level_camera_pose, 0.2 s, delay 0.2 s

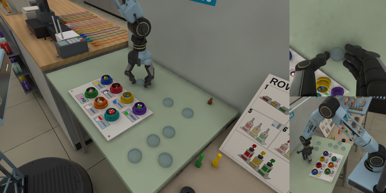R -10 523 740, 3 100 -1, 100 -3 -5, 44, tips 0 -36 176, 30 30 178, 0 31 178, -30 30 178. Base. Camera 548, 2 65 76, 100 -2 0
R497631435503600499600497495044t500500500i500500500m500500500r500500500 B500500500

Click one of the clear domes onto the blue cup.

R497631435503600499600497495027t500508498i500496499m500494498r500496499
